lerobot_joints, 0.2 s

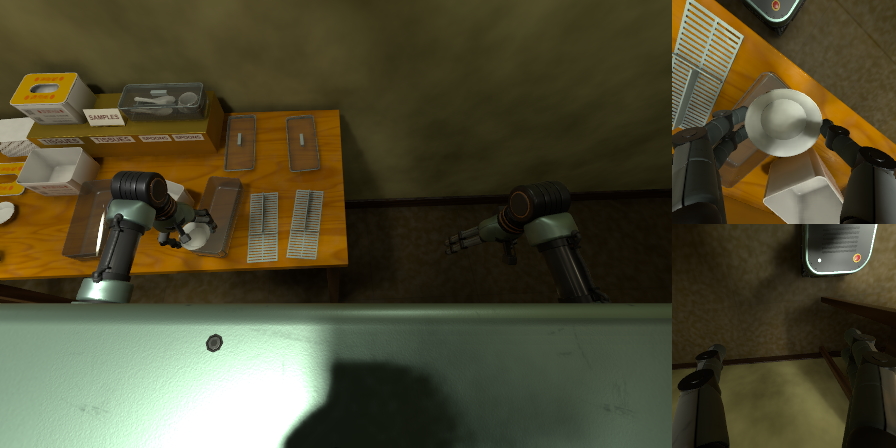R joints -11 31 110 31 -97 -80, 364 -360 146, 0 0 -100, 0 100 0, 126, tips 0 -75 146, 12 74 147, -12 74 147. L joints -2 27 97 27 -94 -52, 408 379 118, 0 0 -100, -57 82 0, 74, tips 0 47 145, 12 -44 146, -12 -44 147. Torso joints 945. Base. Head 0 65. Camera 113 0 834, 42 0 -91, 0 -100 0
{"right_j1.pos": -10.6, "right_j2.pos": 30.9, "right_j3.pos": 110.4, "right_j4.pos": 30.7, "right_j5.pos": -96.9, "right_j6.pos": -79.6, "right_grip.pos": 100, "right_thumb_x.pos": 0.0, "right_thumb_y.pos": -74.9, "right_thumb_z.pos": 145.6, "right_index_x.pos": 11.5, "right_index_y.pos": 73.7, "right_index_z.pos": 146.7, "right_middle_x.pos": -11.5, "right_middle_y.pos": 73.7, "right_middle_z.pos": 146.7, "left_j1.pos": -2.3, "left_j2.pos": 26.9, "left_j3.pos": 97.1, "left_j4.pos": 26.7, "left_j5.pos": -93.7, "left_j6.pos": -52.0, "left_grip.pos": 59, "left_thumb_x.pos": 0.0, "left_thumb_y.pos": 46.8, "left_thumb_z.pos": 145.4, "left_index_x.pos": 11.5, "left_index_y.pos": -44.4, "left_index_z.pos": 146.3, "left_middle_x.pos": -11.5, "left_middle_y.pos": -43.9, "left_middle_z.pos": 146.7, "t1.pos": 945.0, "forward.pos": 0.0, "left.pos": 0.0, "turn_left.pos": 0.0, "pan.pos": 0.0, "tilt.pos": 65.3}

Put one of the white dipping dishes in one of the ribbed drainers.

{"right_j1.pos": -10.7, "right_j2.pos": 31.0, "right_j3.pos": 110.4, "right_j4.pos": 30.9, "right_j5.pos": -96.8, "right_j6.pos": -79.6, "right_grip.pos": 100, "right_thumb_x.pos": 0.0, "right_thumb_y.pos": -74.9, "right_thumb_z.pos": 145.6, "right_index_x.pos": 11.5, "right_index_y.pos": 73.6, "right_index_z.pos": 146.8, "right_middle_x.pos": -11.5, "right_middle_y.pos": 73.6, "right_middle_z.pos": 146.8, "left_j1.pos": -1.8, "left_j2.pos": 16.1, "left_j3.pos": 99.4, "left_j4.pos": 16.0, "left_j5.pos": -97.0, "left_j6.pos": -59.1, "left_grip.pos": 56, "left_thumb_x.pos": 0.0, "left_thumb_y.pos": 45.2, "left_thumb_z.pos": 145.5, "left_index_x.pos": 11.5, "left_index_y.pos": -42.6, "left_index_z.pos": 146.3, "left_middle_x.pos": -11.5, "left_middle_y.pos": -43.1, "left_middle_z.pos": 146.8, "t1.pos": 945.0, "forward.pos": 0.0, "left.pos": 0.3, "turn_left.pos": 0.0, "pan.pos": 0.0, "tilt.pos": 65.3}
